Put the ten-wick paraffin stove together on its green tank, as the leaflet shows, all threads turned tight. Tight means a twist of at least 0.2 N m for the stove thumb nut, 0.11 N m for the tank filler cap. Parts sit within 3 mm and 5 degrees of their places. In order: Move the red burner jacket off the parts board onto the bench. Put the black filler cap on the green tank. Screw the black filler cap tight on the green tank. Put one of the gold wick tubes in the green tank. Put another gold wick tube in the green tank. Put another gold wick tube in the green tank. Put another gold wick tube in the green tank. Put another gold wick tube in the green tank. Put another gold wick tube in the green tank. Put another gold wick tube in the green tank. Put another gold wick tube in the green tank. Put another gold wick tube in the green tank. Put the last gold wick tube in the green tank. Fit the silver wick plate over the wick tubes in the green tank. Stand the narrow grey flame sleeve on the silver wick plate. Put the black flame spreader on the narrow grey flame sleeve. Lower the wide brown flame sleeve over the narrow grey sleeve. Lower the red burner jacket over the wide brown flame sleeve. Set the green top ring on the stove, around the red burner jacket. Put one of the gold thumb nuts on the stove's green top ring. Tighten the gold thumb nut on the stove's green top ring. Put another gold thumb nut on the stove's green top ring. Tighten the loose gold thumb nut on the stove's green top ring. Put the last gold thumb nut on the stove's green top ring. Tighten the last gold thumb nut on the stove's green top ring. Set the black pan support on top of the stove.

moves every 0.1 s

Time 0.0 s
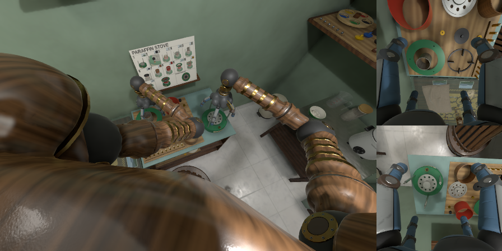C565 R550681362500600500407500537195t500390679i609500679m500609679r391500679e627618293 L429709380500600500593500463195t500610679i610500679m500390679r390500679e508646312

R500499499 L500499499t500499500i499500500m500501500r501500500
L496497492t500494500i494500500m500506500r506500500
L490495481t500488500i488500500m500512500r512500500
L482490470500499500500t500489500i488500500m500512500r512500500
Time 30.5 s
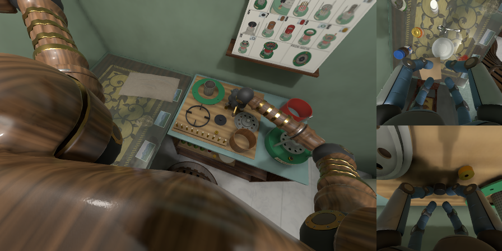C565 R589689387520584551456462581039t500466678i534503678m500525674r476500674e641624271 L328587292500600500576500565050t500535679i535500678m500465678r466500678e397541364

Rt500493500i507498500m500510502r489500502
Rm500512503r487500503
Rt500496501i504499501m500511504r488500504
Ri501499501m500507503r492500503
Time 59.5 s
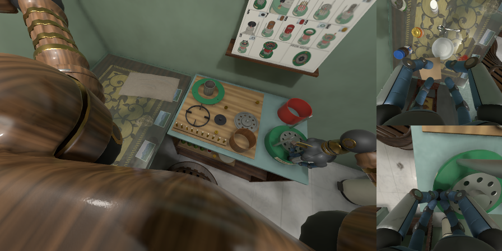C565 R646673282500600500585500552011t500484679i514501678m500515678r482496680e657601178 L327587293500600500576500565050t500535679i535500678m500465678r465500678e397542364

R500499499500451500500r502503499e513470505
R500499499500450500500
R500499499500450500500
R500499499500451501500
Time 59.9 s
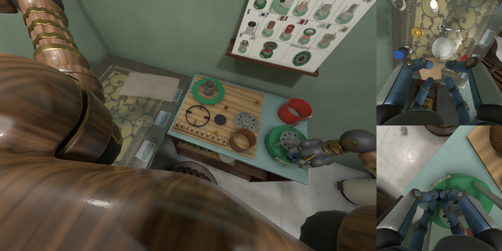C565 R646673281501600500526500597011t500484679i515500678m500515678r483499679e662589180 L327587293500600500576500565050t500535679i535500678m500465678r466500678e397542364

R500499499500451501500e509473507
R500500499500450500500
R500504499500463500500
R500511499500485500500
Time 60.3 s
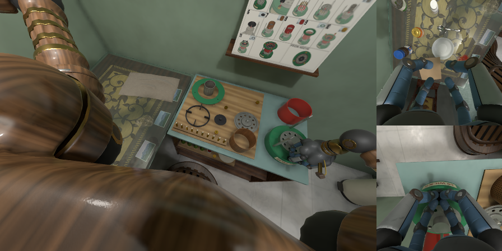C565 R646674281501600500459501591011t500484679i516500678m500515678r484499679e665579182 L327587293500600500576500565050t500535679i535500678m500465678r466500678e397542364

R499512499500510500500r500501500
R500512498500534501500i500500501m500502501
R500512498500547501500r500502501
R500511499500551501500i501503502e490532496
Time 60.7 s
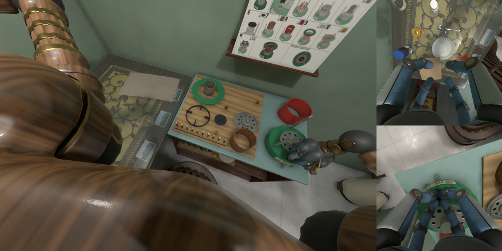C565 R647674282501600500496500600010t500484679i514497677m501514678r484502678e663586181 L328587293500600500576500565050t500535679i535500678m500465678r465500678e398542365

R500511499500552501500i502504502m498504502e490530497
R500511498500552501500i503506502r500496502e487534496
R499511498500551501500i504506503m498505503e486535496
R499511498500552501500i505507503m496505503
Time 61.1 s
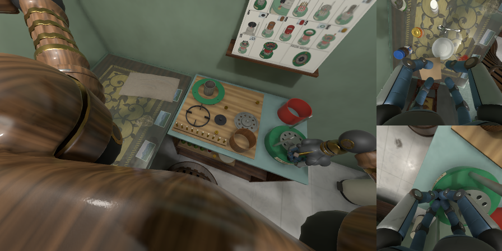C565 R647674282501600500559499581010t500484679i513497677m503514677r486506677e659598179 L328587293500600500576500565050t500535679i535500678m500465678r466500678e398542365

R499511498499551501500i506506503
R500511497499534502500i507507504m494506504r496493504
R500511497499514501500m493506504r495492504
Ri508507504m492507504r493491504
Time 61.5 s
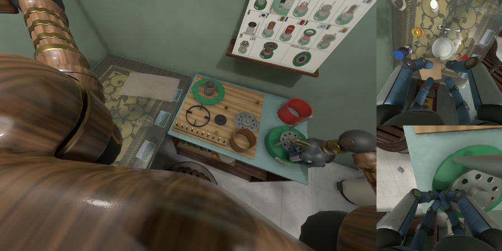C565 R647674282501600500594499535010t500484679i513499678m505514678r489506677e655607178 L328587293500600500576500565050t500535679i535500678m500465678r466500678e398542365

Ri508507504m491507504r492490504
Ri509507504m490508504r491489504
Rm489508504r491488504
Ri510507505m489508504r490488504
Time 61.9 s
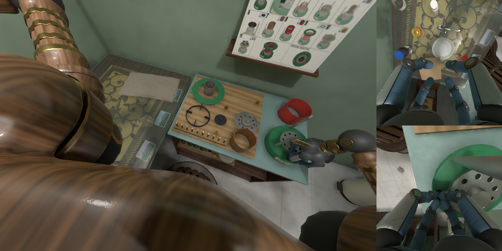C565 R647674282501600500594499535010t500484679i513499677m504514678r488503677e655607178 L328587293500600500576500565050t500535679i535500678m500465678r465500678e398542365

R501505496i511507505m488509505r489489505
R501498496m487509505
R502493497i509504504r491495504e505490500
R501490498i497496499m498504502r496501502e508484500
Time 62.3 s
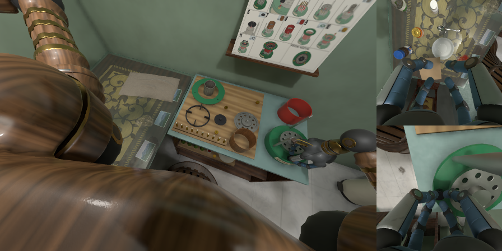C565 R646673282500600499594500534018t500484679i523506682m492521682r478491682e655605178 L328587293500600500576500565050t500535679i535500678m500465678r466500678e397542364

R499492499i494494497m506496498r504507498e506488500
R499497499i493495497m508494497r506508497
Rt500501500
Rr503503498
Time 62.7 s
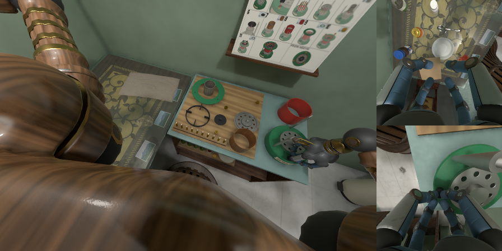C565 R646671281500600499594500534014t500484679i516500679m499517680r483499680e657602178 L327587293500600500576500565050t500535679i535500678m500465678r466500678e397542364

Rm501499499
hold
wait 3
R497488500501499500500t500497500i503500500m500503500r497500500
R493474501501498500500
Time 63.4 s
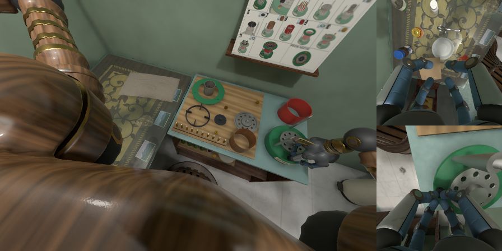C565 R645669282500600500594500534013t500484679i516500679m500516679r484500678e657601178 L327587293500600500576500565050t500535679i535500678m500465678r466500678e397542364

R489462502500497499500t500497500
R485455503499496499500e514478514
R483452504499495499500e516474518
R479454506499495499500e517471522
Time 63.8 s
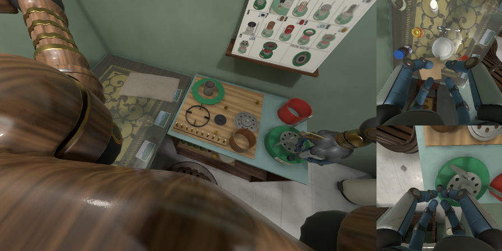C565 R639650283502600500592498540018t500481679i518500679m500519679r481500679e662593183 L327587293500600500576500565050t500535679i535500678m500465678r466500678e397542364

R471462510500495498500e520459529
R462473515499495498500e522458540
R456487518499494499500e519461550
R453499520499495500500e515476554
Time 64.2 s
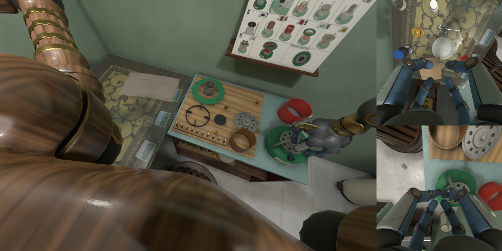C565 R624638290506600499588495547018t500481679i519500679m500519679r481500679e670576199 L327587293500600500576500565050t500535679i535500678m500465678r466500678e397542365

R453508519500496500500e508496558
R453513518500496500500
R453516516500497500500
R454519514500498500500
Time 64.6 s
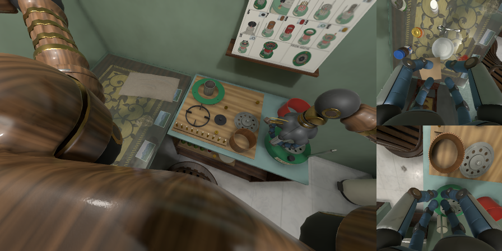C565 R603643298507600498586495552018t500481679i519500679m500519679r481500679e673577226 L327587293500600500576500565050t500535679i535500678m500465678r465500678e397542364

R455522512
R456523511e488521552
R456524510e484522551
R456524510e480524550
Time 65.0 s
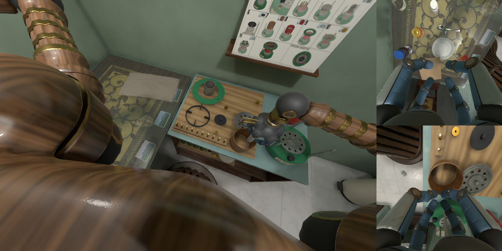C565 R586652303507600498585495552018t500481679i519500679m500519679r481500679e667587250 L327587292500600500576500565050t500535679i535500678m500465678r465500678e397542364

R456525509
R457525509501498500500
R461529508500495499500
R466532506500492498500e474519537
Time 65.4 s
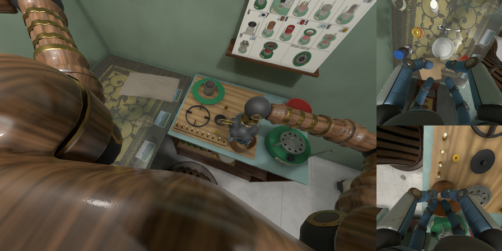C565 R565666308509600498583494555018t500481679i519500679m500519679r481500679e656598271 L327587292500600500576500565050t500535679i535500678m500465678r466500678e397542364

R477529503500492499500e480512525
R488522501500494499500
R496511499
hold
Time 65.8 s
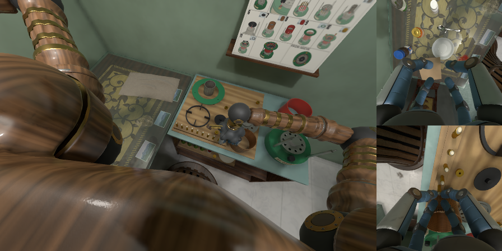C565 R558675309511599498578492562018t500481679i519500679m500519679r481500679e649602279 L328587292500600500576500565050t500535679i535500678m500465678r466500678e397541364

hold
R501500499
hold
hold
hold
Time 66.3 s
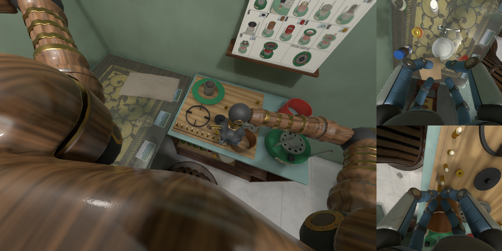C565 R558676309511599498578493562018t500481679i519500679m500519679r481500679e650602279 L328587292500600500576500565050t500535679i535500678m500465678r466500678e397542364

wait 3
R500499498
hold
R501499499
hold
R501501499
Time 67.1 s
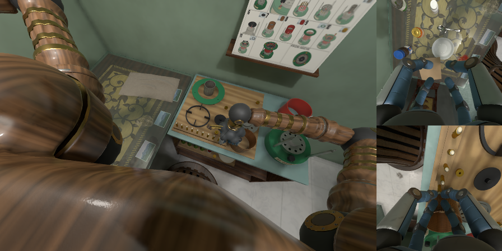C565 R558675309511599498578493562018t500481679i519500679m500519679r481500679e650602278 L328587292500600500576500565050t500535679i535500678m500465678r466500678e397542364

R500507499
R500514499501499500500
R500516499
R501514499
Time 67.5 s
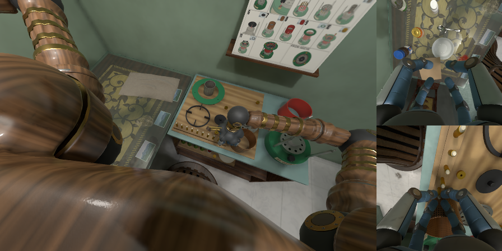C565 R558680309511599499577492563018t500481679i519500679m500519679r481500679e649605278 L328587292500600500576500565050t500535679i535500678m500465678r466500678e397542364

R501508499
hold
R500500499
hold
Rt500503500i497500500m500497500r502500500
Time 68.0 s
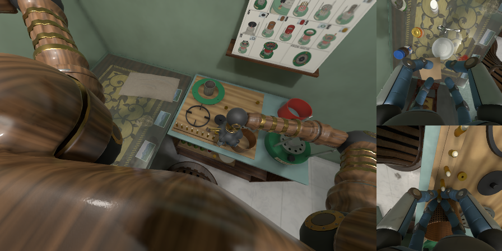C565 R558683309511599499578492563018t500481679i519500679m500519679r481500679e649606277 L328587292500600500576500565050t500535679i535500678m500465678r466500678e397542364

Rt500505500i494500500m500495500r504500500
Rt500505500r504500500
Rt500505500i494500499m500495500r505500500
Ri494500499m500495500r505500500
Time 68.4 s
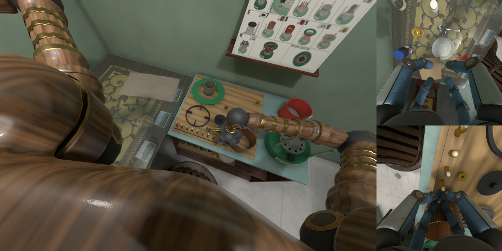C565 R558683309511599499577492563009t500486680i514500680m500515680r485500679e649606277 L328587292500600500576500565050t500535679i535500678m500465678r466500678e397542364

Rt500502498i496500498m500497498r503500498
Rt500505496i492500495m500492495r507500495
Rt500508495i488500492m500488492r511500493
R501497499i487500492r512500493
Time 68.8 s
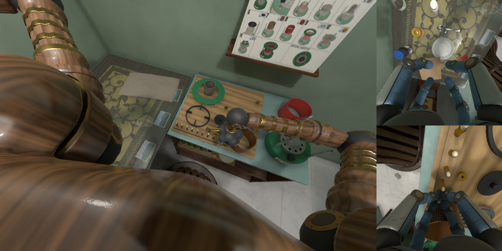C565 R558683309511599499577492563007t500487679i513500679m499514679r485500678e649606277 L328587292500600500576500565050t500535679i535500678m500465678r465500678e397542364

R501487499t500508496i488500493e502493503
R502474499500501501500e504487503
R506461500500503501500e507482502
R512454500500504500500e511479498
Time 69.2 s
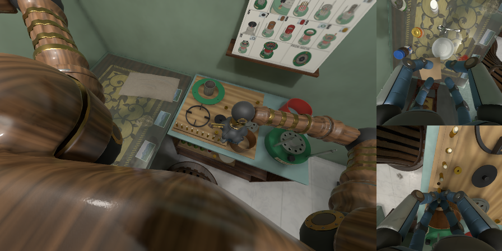C565 R560669309510600499579493560007t500487679i512500679m499513679r486500678e651600277 L328587292500600500576500565050t500535679i535500678m500465678r465500678e397541364

R520454501500505500500e514477491
R528459502500507500500e518477483
R539471504500508500500e522482470
R548483505499509500500e524480462
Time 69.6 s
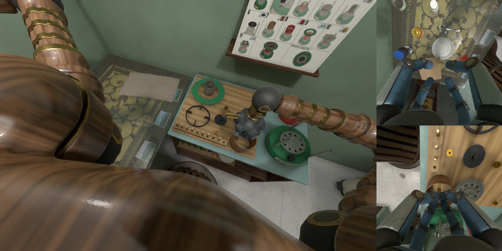C565 R574654311509600499585493552007t500487679i512500679m499513679r486500678e659591269 L328587292500600500576500565050t500535679i535500678m500465678r466500678e397542364

R552491505499509500500e525466461
R552494505500509500500e522465461
R552494506501509500500e517480458
R551493506501509501500e513489458
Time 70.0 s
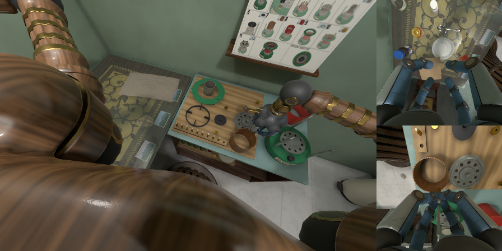C565 R596652314508600497592494540007t500487679i512500679m499513679r486500678e669580250 L327587292500600500576500565050t500535679i535500678m500465678r466500678e397542364

R552492505500508500500
R552491504500508500500
R551492504500507500500
R552493503500506500500e504491473
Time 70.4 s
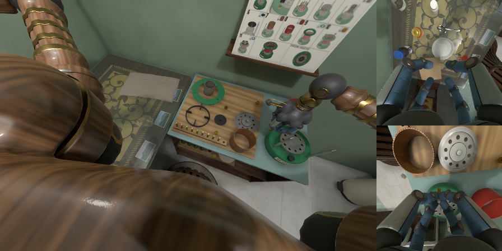C565 R616648316507600496595495530007t500487679i512500679m499513679r486500678e672576234 L327587292500600500576500565050t500535679i535500678m500465678r466500678e397542364

R552496501500504499500e504489474
R552499499501503499500i489499494m501489494r511501494e502493475
R552502497e501498475
R552504495e500499478
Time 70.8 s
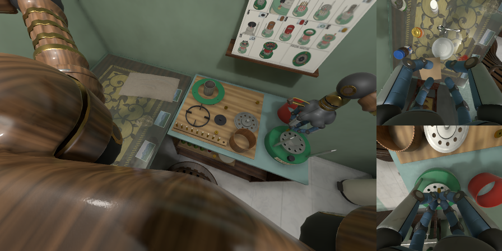C565 R642648316506600496597495526007t500487679i512500679m500513679r486500678e673573222 L327587292500600500576500565050t500535679i535500678m500465678r466500678e397542364

R551506495e500498481
R549507495
R538514496
R524521497e497520496
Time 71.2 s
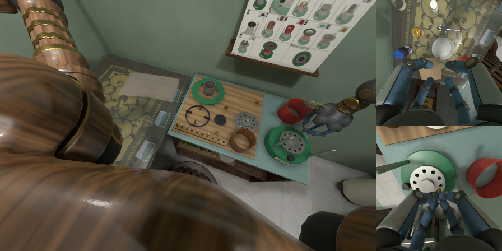C565 R660653315506600496597495526007t500487679i512500679m500513679r486500678e673574215 L327587293500600500576500565050t500535679i535500678m500465678r466500678e397542364

R511523498
R503521499
R499512500
hold
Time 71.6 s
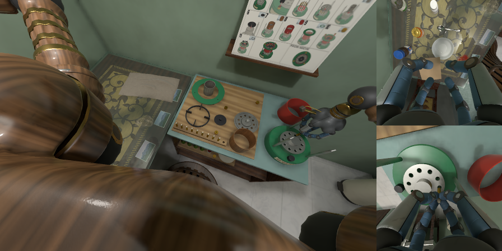C565 R662661314506600496597495526007t500487679i512500679m500513679r486500678e671581214 L327587293500600500576500565050t500535679i535500678m500465678r466500678e397542364

R499499499
hold
hold
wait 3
R499500500
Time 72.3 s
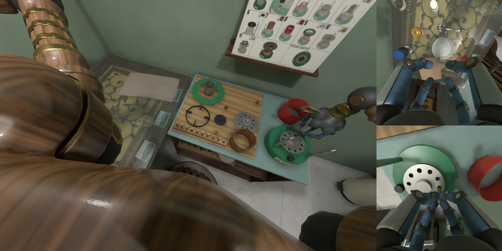C565 R662661314507600496597494526007t500487679i512500679m500513679r486500678e672581214 L327587293500600500576500565050t500535679i535500678m500465678r466500678e397542364

hold
hold
hold
R499505500
R499511501499500499500
